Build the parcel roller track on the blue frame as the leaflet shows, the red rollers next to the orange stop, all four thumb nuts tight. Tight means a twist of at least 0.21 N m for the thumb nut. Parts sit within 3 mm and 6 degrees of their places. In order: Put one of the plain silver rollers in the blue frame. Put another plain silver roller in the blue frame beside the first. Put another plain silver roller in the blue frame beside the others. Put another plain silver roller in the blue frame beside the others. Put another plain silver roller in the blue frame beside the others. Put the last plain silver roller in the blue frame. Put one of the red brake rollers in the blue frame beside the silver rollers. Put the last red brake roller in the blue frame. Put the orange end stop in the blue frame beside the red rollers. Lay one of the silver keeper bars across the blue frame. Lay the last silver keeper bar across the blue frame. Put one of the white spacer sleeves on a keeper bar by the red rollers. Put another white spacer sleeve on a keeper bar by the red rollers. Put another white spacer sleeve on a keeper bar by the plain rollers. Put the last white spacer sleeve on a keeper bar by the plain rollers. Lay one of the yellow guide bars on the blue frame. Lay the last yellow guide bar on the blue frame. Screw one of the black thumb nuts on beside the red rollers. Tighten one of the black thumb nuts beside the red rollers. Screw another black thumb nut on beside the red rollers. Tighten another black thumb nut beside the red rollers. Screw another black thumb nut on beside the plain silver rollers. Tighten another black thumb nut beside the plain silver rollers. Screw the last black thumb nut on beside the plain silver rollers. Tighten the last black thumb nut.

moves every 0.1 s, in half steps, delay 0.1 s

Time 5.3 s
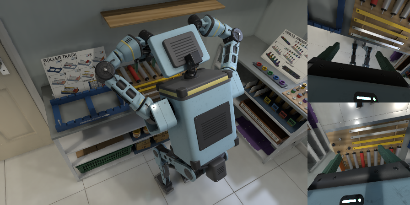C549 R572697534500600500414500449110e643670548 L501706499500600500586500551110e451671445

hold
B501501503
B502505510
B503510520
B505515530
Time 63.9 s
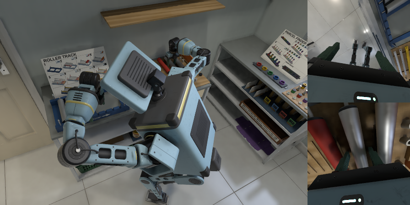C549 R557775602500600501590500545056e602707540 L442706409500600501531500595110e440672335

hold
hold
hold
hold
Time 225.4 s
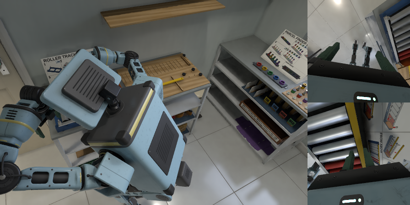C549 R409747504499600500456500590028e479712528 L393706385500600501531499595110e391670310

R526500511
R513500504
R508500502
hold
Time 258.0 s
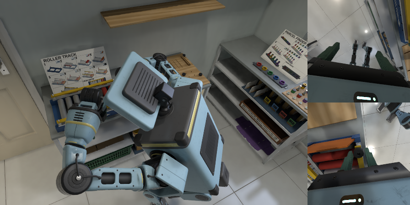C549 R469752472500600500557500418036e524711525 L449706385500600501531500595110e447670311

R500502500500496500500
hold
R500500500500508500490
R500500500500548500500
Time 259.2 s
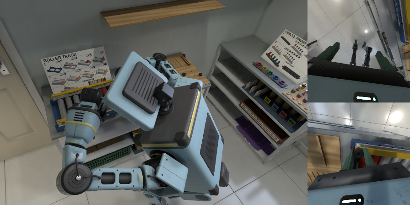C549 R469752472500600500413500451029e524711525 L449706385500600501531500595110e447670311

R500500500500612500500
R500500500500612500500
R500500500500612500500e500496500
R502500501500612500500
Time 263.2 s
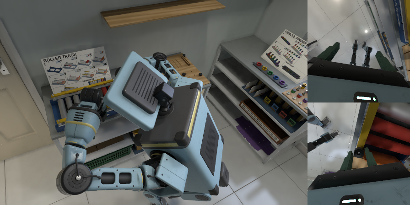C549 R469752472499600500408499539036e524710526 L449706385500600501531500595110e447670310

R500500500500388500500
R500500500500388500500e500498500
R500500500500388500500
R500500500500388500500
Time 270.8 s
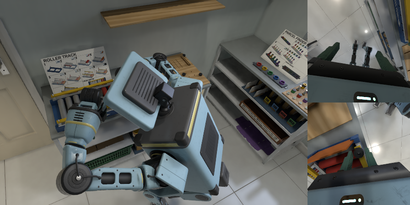C549 R469753472500600500549500413036e524712526 L449706385500600501531500595110e447670310

R500500500
hold
hold
R500500500500546500489
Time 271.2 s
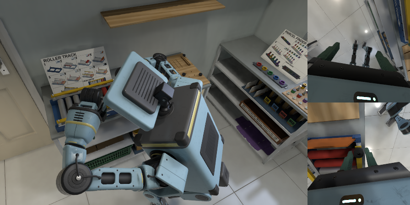C549 R469753472500600500555500416036e524712525 L449706385500600501531500595110e447670311

R500500500500592500500e500494500
R500500500500610500500
R500500500500612500500
R500500500500614500500
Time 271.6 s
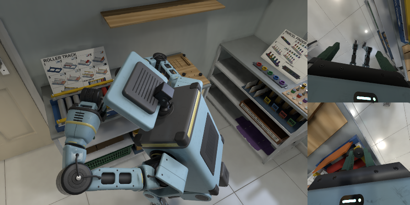C549 R469753472499600500477500403029e524711526 L449706385500600501531500595110e447670311

R500500500500612500500e500496500
R500500500500612500500
R500500500500612500500
R500500500500614500500
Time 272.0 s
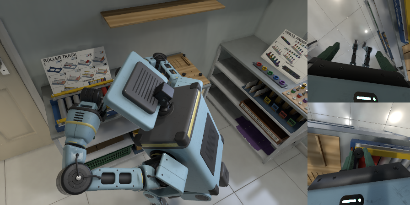C549 R469753472499600500418499442029e524711526 L449706385500600501531499595110e447670310

R500500500500614500500e500494500
R500500500500612500500
R502500501500612500500
R502500501500612500500
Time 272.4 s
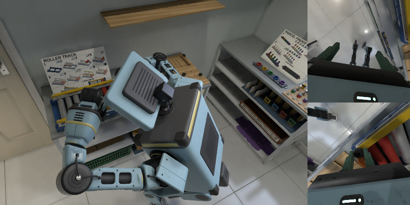C549 R469753472499600500405499531029e524711525 L449706385500600501531500595110e447670310

R502500501500612500500e500496500
R502500501500612500500
R502500501500612500500
R502500501500614500500
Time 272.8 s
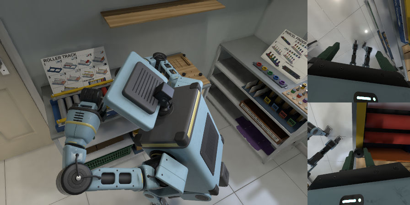C549 R469753472499600500459500591029e524711526 L449706385500600501531499595110e447670310

R502500501500612500500e502496501
R502500501500612500500
R503500499500612500500
R503500499500614500500e500494500
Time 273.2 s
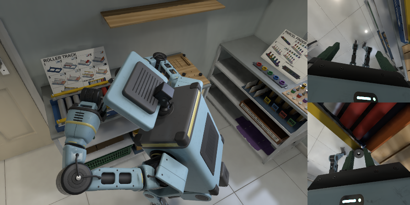C549 R469753473499600500531500595029e524710526 L449706385500600501531500595110e447670311

R503500499500612500500
R503500499500612500500
R503500499498612499500
R503500499498612499500e502498501
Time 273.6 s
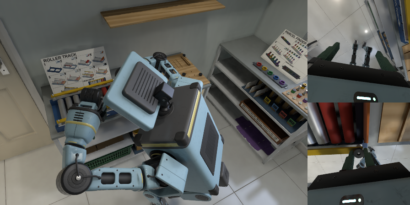C549 R469753473499600500595501532029e524710526 L449706385500600501531500595110e447670311

R501500498500612500500
R501500498500612500500
R501500498500604500500e500496500
R501500498500566500500
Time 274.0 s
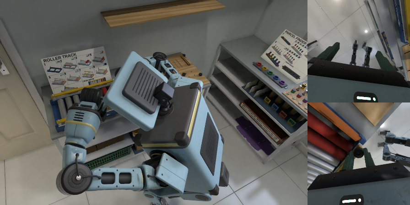C549 R469753473500600501590501457029e524709526 L449706385500600501531500595110e447670311

R501500498500526500500
hold
hold
R501500498498454499510
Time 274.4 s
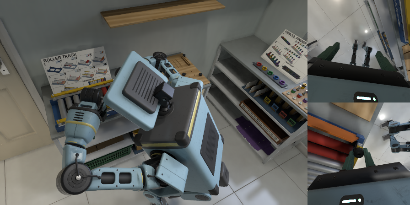C549 R469753473500600500589500455031e524709526 L449706385500600500531500595110e447670310

R501500498498406499507
R500500500500388500500
R499500502500388500500e500496500
R500500500500388500500
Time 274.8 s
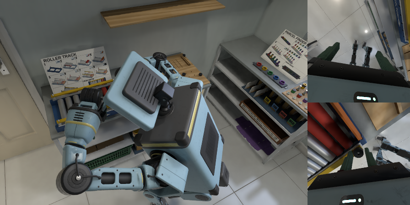C549 R469753472500600500594500534036e524710525 L449706385500600501531500595110e447670310

R500498500499388502500
R500500500500388500500
R499500502500388500500
R500500500500388500500e500498500
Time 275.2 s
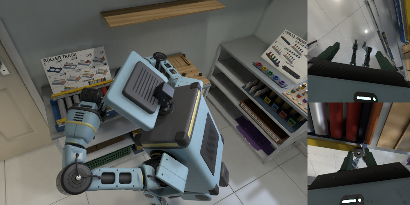C549 R469753472500600500547500588036e524710525 L449706385500600501531500595110e447670310

R500500500500388500500
R500500500500388500500
R500500500500388500500
R500500500500388500500e500498500
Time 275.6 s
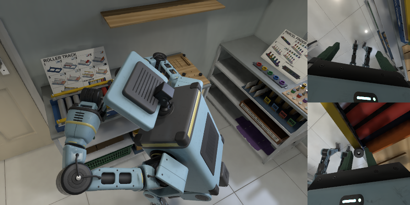C549 R469753472500600500457500590036e524711525 L449706385500600501531500595110e447670310

R500500500500388500500
R500500500500390500500
R500500500500388500500
R500500500500388500500e500498500
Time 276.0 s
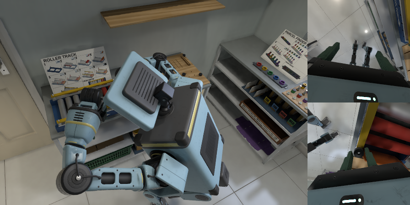C549 R469753472499600500404499529036e524711525 L449706385500600501531500595110e447670310

R500500500500388500500
R500500500500388500500
R500500500500388500500
R500500500500388500500e500498500
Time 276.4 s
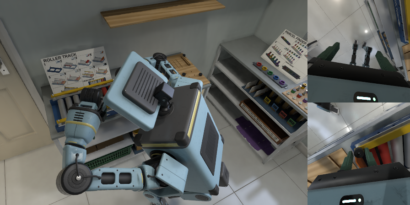C549 R469753472499600500409499459036e524711526 L449706385500600501531500595110e447670310

R500500500500388500500
R500500500500388500500
R500500500501388498500
R500500500501388498500e496498498
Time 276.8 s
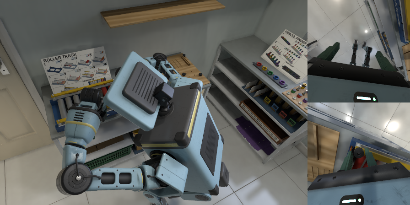C549 R469753472499600500469500405036e524712525 L449706385500600501531500595110e447670311

R500500500500388500500
R500500500500388500500
R500502500500396500500
R500500500500434500500
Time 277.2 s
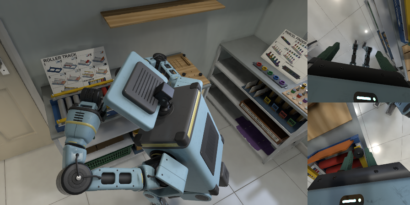C549 R469753472500600500553500415036e524712525 L449706385500600501531500595110e447670311

hold
hold
R500500500
R500500500500508500482
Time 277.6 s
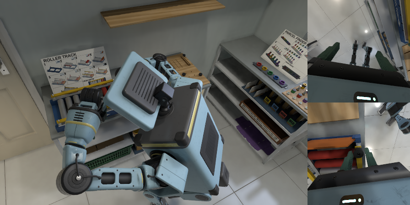C549 R469753472500600500556500417036e524712525 L449706385500600501531500595110e447670311

R500500500500544500500e500492500
R500500500500582500500
R500500500500600500500
R500500500500606500500
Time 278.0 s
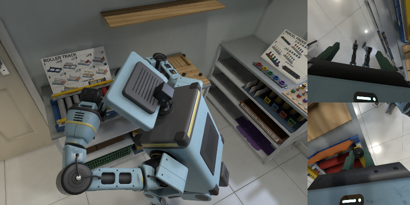C549 R469753472499600500510500401028e524711525 L449706385500600501531500595110e447670311

R500500500500606500500e500494500
R500500500500606500500
R500500500500606500500
R500500500500606500500
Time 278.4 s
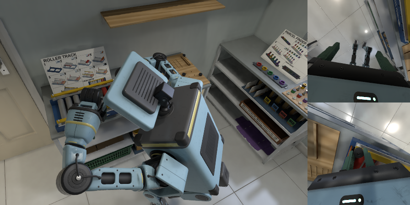C549 R469753472500600500437500422028e524711525 L449706385500600501531500595110e447670310

R500500500500606500500
R500500500500606500500e500494500
R500500500500606500500
R500500500500606500500
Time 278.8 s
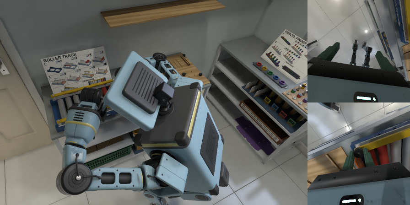C549 R469753472500600500400500499028e524711525 L449706385500600501531500595110e447670310

R502500501500606500500
R502500501500606500500e502496501
R502500501500606500500
R502500501500606500500
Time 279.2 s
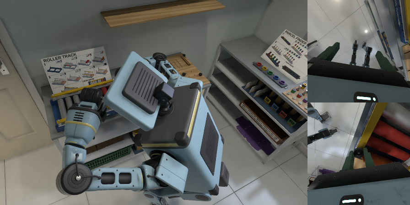C549 R469753472500600500422500563028e524710526 L449706385500600501531500595110e447670310

R502500501500604500500
R502500501500606500500e502496501
R502500501500606500500
R502500501500606500500
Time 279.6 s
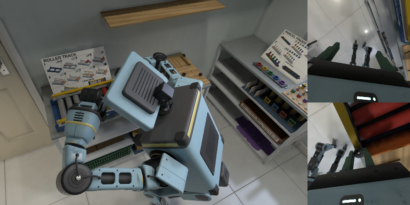C549 R469753472499600500488500599028e524710526 L449706385500600501531500595110e447670310

R500500500500608500500
R500500500500602500500e500494500
R500500500500566500500
hold
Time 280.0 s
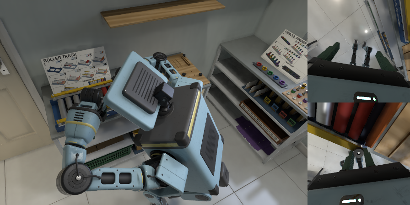C549 R469753472499600500550501587029e524710526 L449706385500600501531500595110e447670311

R500500500500508500500
hold
hold
R500500500500504500510
R500500500500504500508
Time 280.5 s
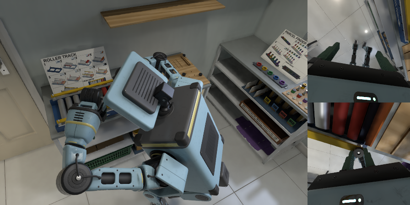C549 R469753472499600500552501585031e524710526 L449706385500600501531500595110e447670311

hold
hold
R500498500
R503482504500498500500
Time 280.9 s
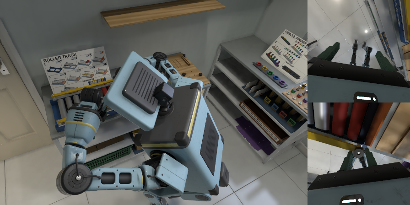C549 R469753472499600500553501585037e524710526 L449706385500600501531500595110e447670311

R512468508500490500500
R535472524500472500500
R558486540500452500500
R571498550500440500500
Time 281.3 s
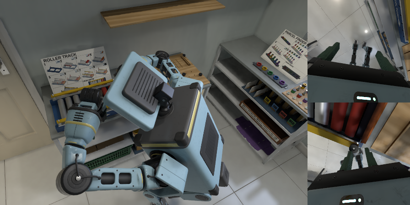C549 R476748477499600500535501594037e532708529 L449706385500600501531499595110e447670310

R572506549501436498500
R559512538501444498500
R546518529500456500500
R530520521500472500500
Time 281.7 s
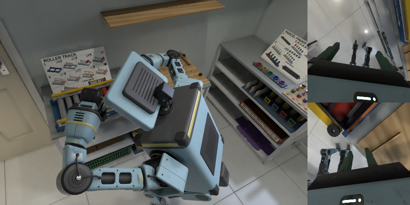C549 R490751487499600500493500600037e549709533 L449706385500600501531499595110e447670310

R516518512500484500500
R506512505500492500500
R502508501
hold
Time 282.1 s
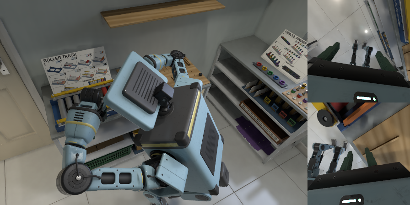C549 R491753488499600500487500599037e553709533 L449706385500600501531499595110e447670310

hold
hold
B501498498
B504494493
B508487485
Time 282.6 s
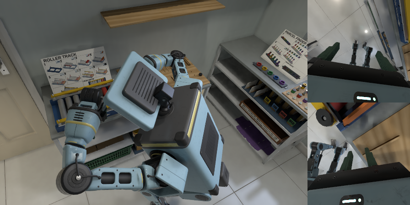C549 R492753489499600500488500599037e554710534 L449706387500600501532499595110e446670313

B511479477
B514473470
B517469466
B519466463
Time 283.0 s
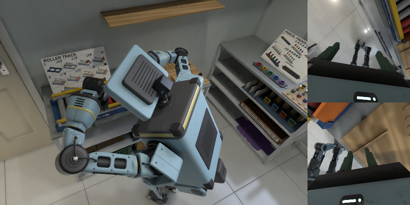C549 R500753509499600500498500600037e565710546 L448706412500600501541499591110e438670334

B519465461
B518466461
R502500501 B517469465
B515473469
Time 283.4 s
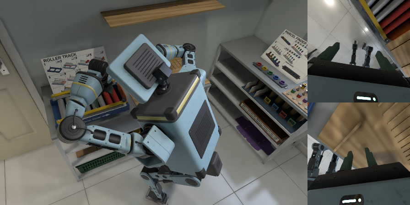C549 R510753529499600500508500600037e581710560 L449706437500600500550500587110e431670364

B512478475
B509484482
B505491490
hold
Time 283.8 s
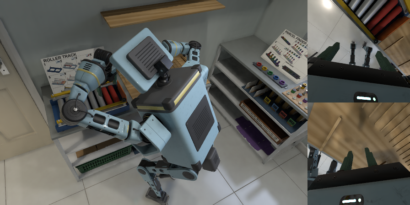C549 R518753540499600500514500599037e589710567 L450706452500600500555500584110e429670380

hold
hold
hold
hold
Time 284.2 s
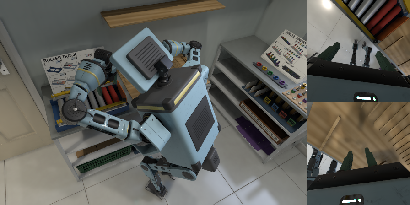C549 R517753539499600500514500599037e589710567 L450706451500600501554499584110e429670380

R519500516500498500507
R542500532500494500500
R567500546500490500500
R580500555500488500500
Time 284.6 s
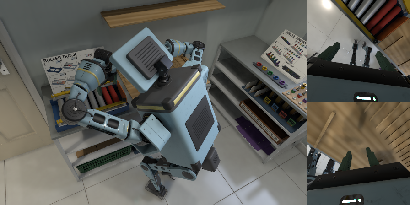C549 R525753545499600500510500600044e600708564 L450706451500600501555499584110e429670380

R591500556500486500500
R596500549500484500500
R601498543500482500500
R604500538500480500500e595484424
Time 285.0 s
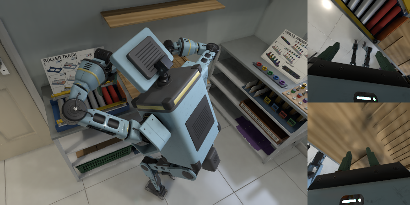C549 R545753556499600500498500600044e623704551 L450706451500600501555499584110e429670380

R607500532501480498500e586488420
R607500528501480498500e576488417
R606500525501480498500e565488416
R606502525500478500500e557492416
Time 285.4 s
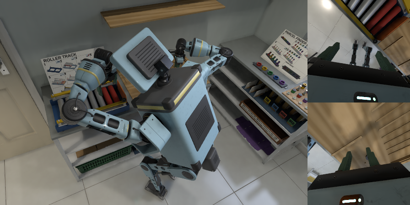C549 R571753563499600500481500598044e640701533 L450706451500600501555499584110e429670380

R608504524500478500500e547494418
R608504524500480500500e540496422
R607506523501482498500e532500431
R607510523501482498500e522502442
